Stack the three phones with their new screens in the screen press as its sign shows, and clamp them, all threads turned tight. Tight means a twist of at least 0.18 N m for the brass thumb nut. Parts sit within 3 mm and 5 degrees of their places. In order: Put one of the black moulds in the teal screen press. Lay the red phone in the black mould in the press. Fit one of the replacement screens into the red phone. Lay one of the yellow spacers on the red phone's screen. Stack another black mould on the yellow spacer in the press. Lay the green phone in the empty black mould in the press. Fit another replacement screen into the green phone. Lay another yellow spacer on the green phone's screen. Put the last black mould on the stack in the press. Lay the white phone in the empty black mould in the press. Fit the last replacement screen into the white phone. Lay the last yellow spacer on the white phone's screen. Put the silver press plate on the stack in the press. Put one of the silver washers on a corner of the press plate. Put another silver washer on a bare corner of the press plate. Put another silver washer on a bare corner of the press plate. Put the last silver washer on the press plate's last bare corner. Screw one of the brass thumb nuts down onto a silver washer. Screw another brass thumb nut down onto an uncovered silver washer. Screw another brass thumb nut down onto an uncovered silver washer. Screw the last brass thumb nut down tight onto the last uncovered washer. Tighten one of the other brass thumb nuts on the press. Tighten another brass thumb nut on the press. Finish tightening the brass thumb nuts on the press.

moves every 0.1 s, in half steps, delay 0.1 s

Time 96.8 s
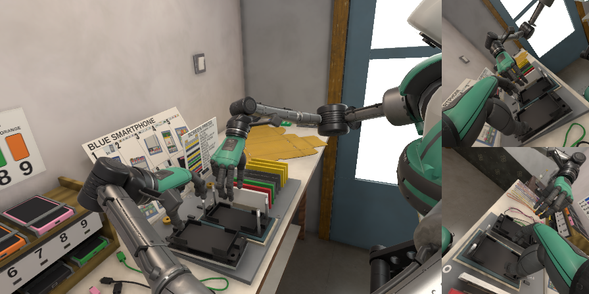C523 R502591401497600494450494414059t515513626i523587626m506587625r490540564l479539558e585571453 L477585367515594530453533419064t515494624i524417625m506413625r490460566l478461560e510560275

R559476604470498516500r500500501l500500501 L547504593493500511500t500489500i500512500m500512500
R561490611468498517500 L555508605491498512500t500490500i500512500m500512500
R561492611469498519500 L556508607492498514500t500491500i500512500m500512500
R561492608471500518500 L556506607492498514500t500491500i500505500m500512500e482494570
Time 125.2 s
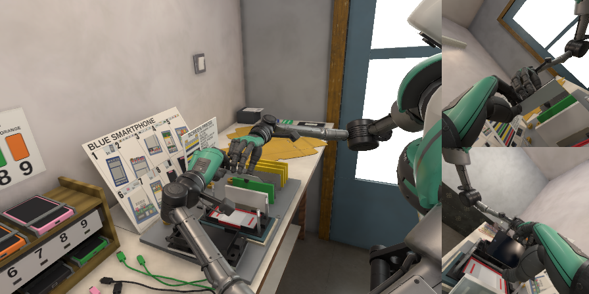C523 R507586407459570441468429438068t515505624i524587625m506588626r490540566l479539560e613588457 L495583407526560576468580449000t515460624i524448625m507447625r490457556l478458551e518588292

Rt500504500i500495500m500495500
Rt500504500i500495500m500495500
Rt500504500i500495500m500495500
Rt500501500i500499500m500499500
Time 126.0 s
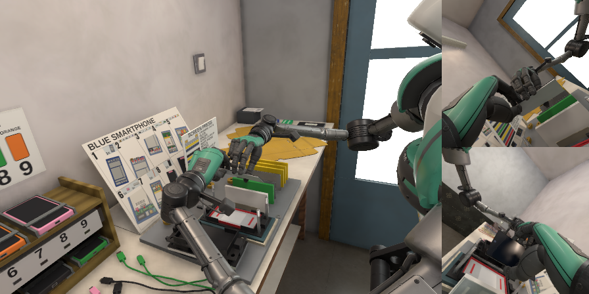C523 R507586407459570441468429438056t515510624i524582625m506582625r490540564l479539558e613588457 L495583407526560576468580449000t515460624i524447625m507447625r490457556l478458551e518588292

Rt501524497i499486499m500487498r500500497l501501497
hold
Rr500500497
Rt502528495i499485498m499486497r500500497l500500498 Lt502488496i499506498m499506498
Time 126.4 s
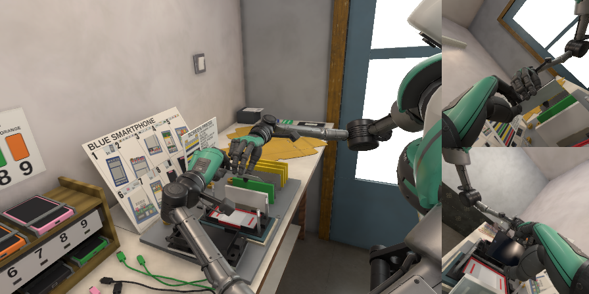C523 R507586407459570441468429438055t515511624i524581626m507581625r490540561l479540555e613588457 L495583407526560576468580449000t515460624i524447625m507447624r490457556l478458551e518588292

Rt503534492i499482497m499483495l500500498 Lt501496499i500502499m499502499
Rt503535492m499482495r500501498l500500498 Lt500501500i500499500m500499500
Rl500501498 Lt500501500
Rr499501498 Lt500501500i499498500m501498500
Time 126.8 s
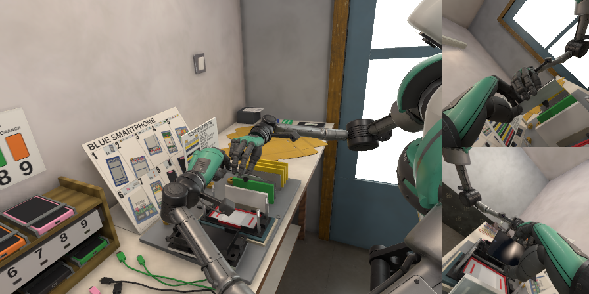C523 R507586407459570441468429438054t515512624i524581626m506581625r491540558l479540552e613588457 L495583407526559576468580449001t515462624i524446626m507446625r490457556l478458551e518588292

Lt500502500i500498500m500497500
Lt500505500i500493500m500494500r500501501l500501501
Ri498481496r500502499l500501500 Lt500505500r500500503l501502503
Lr500502505l501502505
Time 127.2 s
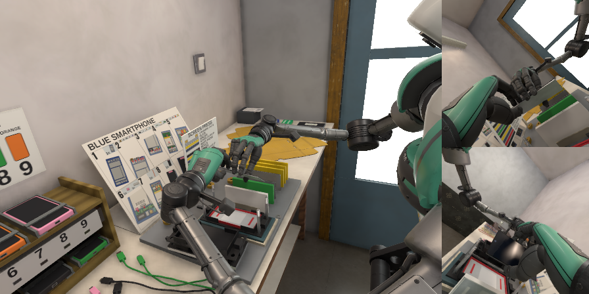C523 R507586407459570441468429438054t515512624i524581626m506581625r490541557l478541551e613588457 L495583407526560576468580449008t515465624i524442626m507441625r490458557l478459551e518588292

Lm499498500r500501503
L498496497r500503504
L491486477r500502504l500500502
R499500498502500499500 L483474454496500500500
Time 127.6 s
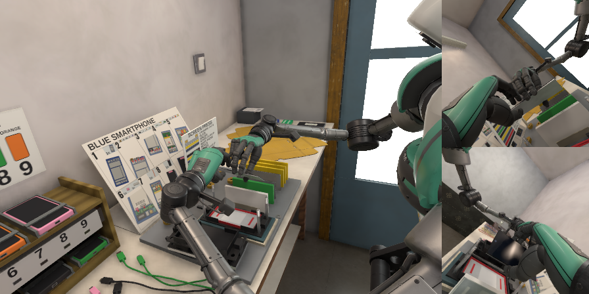C523 R507586407459570441468429438054t515512624i524581625m506581625r490543556l478542551e613588457 L495583406526560576468580449014t515467624i524439626m506439625r490460562l479461556e518588292

R498500497505500497500 L473478432483502506500l500500502e484460451
R498502492510500494500 L465490420470504509500r500499502e477446451
R494504487519500489500 L461502416464504510500l500500502e479442454
R490506483526500482500 L460508419462504511500
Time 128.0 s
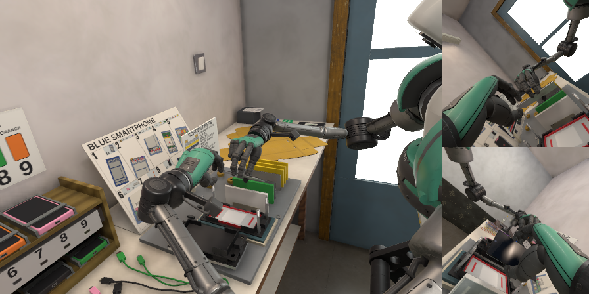C523 R507587406462574444466433434054t515512624i524581625m506581625r490543556l478542551e612586458 L489580392524571567464570439014t515467624i524439626m506439625r490460565l478461558e515581284

R489508481531500478500 L460508419461506512500l501500501
R487508480531498478500e456454513 L461508421462506511500
R488508477531498478500 L463508424464504510500
R486508478534500479500 L467508434466504509500
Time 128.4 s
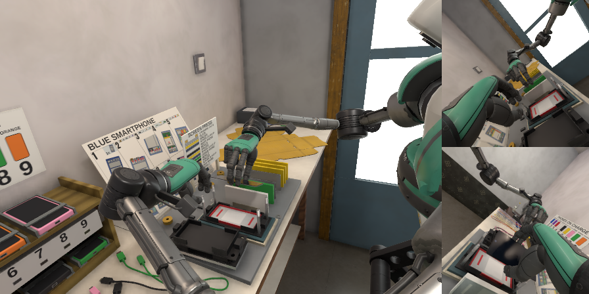C523 R505590403474589462458454422054t515512624i524581625m506581625r490543556l478542551e605579460 L480583374520587545456549425014t515467624i524439626m506438625r490460566l479461559e512571278

R488510477534500479500 L477506451476504507500
R487510480531500478500 L487502471486502504500
R487518480531500478500
R489526478531500481500 L499500498497500502500
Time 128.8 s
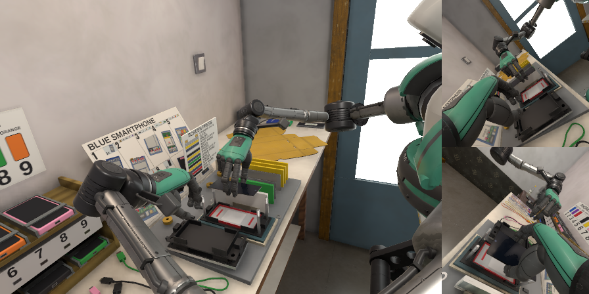C523 R503592399489598483453480414054t515512624i524581625m506581625r490543556l478542551e594571459 L476584365517594531453535419014t515467624i524439626m506438625r490460566l479461559e511567276

R492552484522500486500 L500500500
R496572493512500493500 L500498500500500500500
R500572500505500497500
R500550500
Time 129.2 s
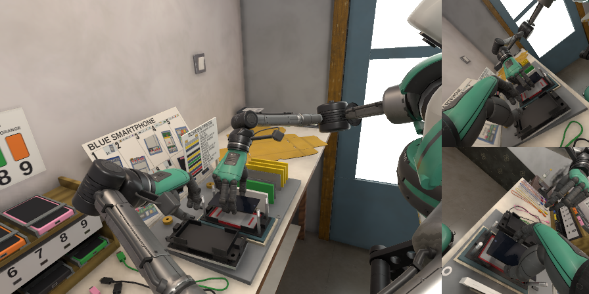C523 R501604397498600497452497413054t515512624i524581625m506581625r490543556l478542551e586569455 L476584365516594530453535419014t515467624i524439626m506438625r490460566l479461559e511566276

R502526499e503504501
hold
hold
hold
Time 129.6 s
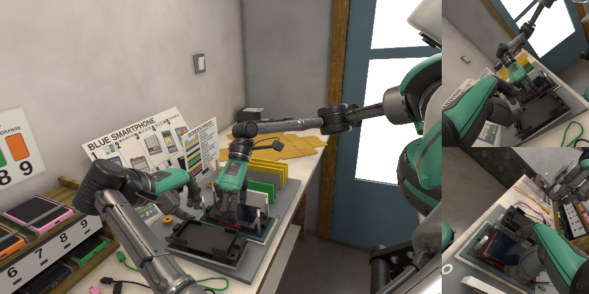C523 R501609397498600497452497413054t515512624i524581625m506581625r490543556l478542551e587571455 L476584365516594531453535419014t515467624i524439626m506438625r490460566l479461559e511566276

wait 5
R500500500498500501500
R500502500498500504500
R502504499496502505500
R502504499496502505500
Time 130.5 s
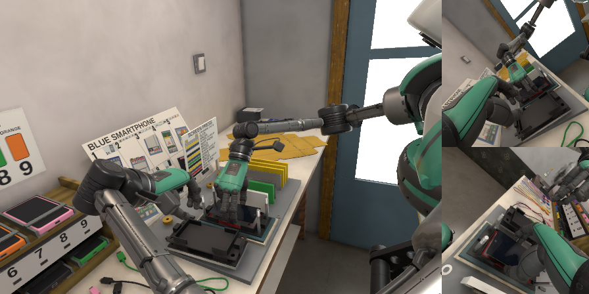C523 R501610397497600496452495413054t515512624i524581625m506581625r490543556l478542551e588571455 L476584365516594531453535419014t515467624i524439626m506438625r490460566l479461559e511566276

R501504502498502504500
R501504502498500504500
R500504500496500505500
hold
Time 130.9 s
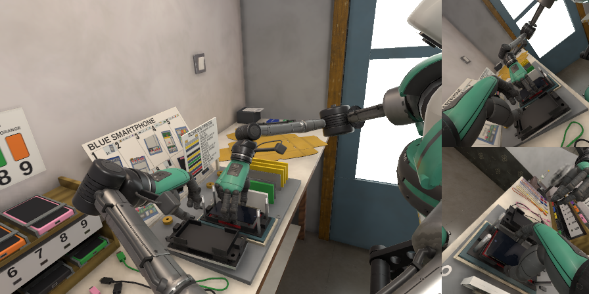C523 R501610397494600494451492413054t515512624i524581625m506581625r490543556l478542551e590573455 L476584365516594531453535419014t515467624i524439626m506438625r490460566l479461559e511566276

R502502499498502501500
hold
R500502500498500501500
hold
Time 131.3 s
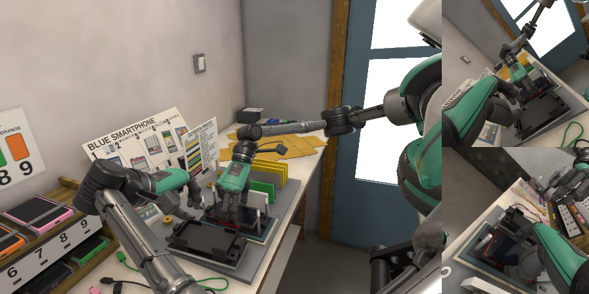C523 R501611397492599493450490414054t515512624i524580625m506581625r490543556l478542551e591573456 L476584365516594531453535419014t515467624i524439626m506438625r490460566l479461559e511566276

hold
R501502497
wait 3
R499502498500502500500
hold
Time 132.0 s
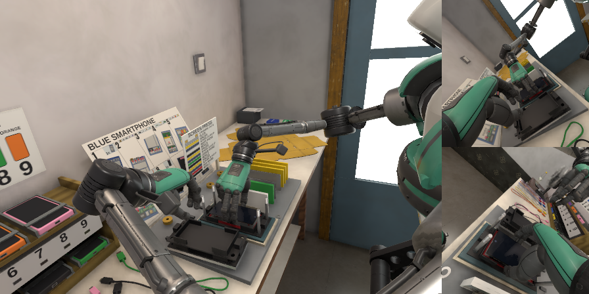C523 R501611397492599493451490414054t515512624i524580625m506581625r490543556l478542551e591574456 L476584365516594531453535419014t515467624i524439626m506438625r490460566l479461559e511566276

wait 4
R499502498500498500500
hold
hold
hold
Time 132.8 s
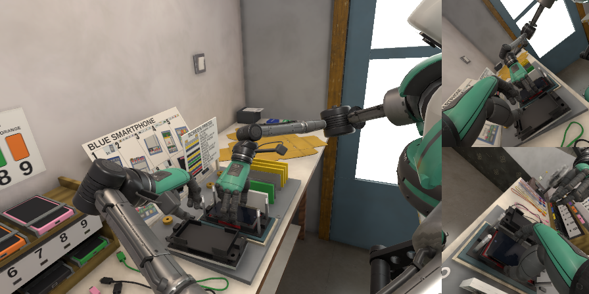C523 R501610397492599493451490414054t515512624i524580625m506581625r490543556l478542551e590573456 L476584365516594531453535419014t515467624i524439626m506438625r490460566l479461559e511566276

Rt501518498i499491499m500491498
Rt501500500i500499500m500499500
Rt500499500i500501500m500501500
Rt500499500i500502500m500502500
Rt500499500i500502500m500502500
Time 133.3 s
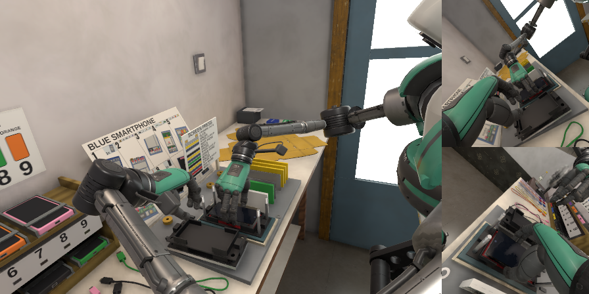C523 R501611396492599493451490414058t515509624i524582625m506582626r490543556l478542551e590573455 L476584365516594531453535419014t515467624i524439626m506438625r490460566l479461559e511566276

Rt500499500i500502500m500502500
Rt500495500i500506500m500506500r500500503l501498502
Ri500505500m500505500r500499504l500499503
Rt501496500i500503500m500502500r500498507l501498506
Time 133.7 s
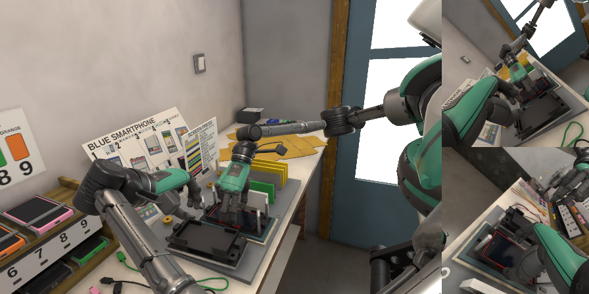C523 R501611396492599493451490414065t514506624i524586625m506587626r490543557l479541552e590574455 L476584365516594531453535419014t515467624i524439626m506438625r490460566l479461559e511566276

Rt501500500
Rr500500503l500500503
Rt500502500r500500502l500500502
Rr500500502l500500502
hold
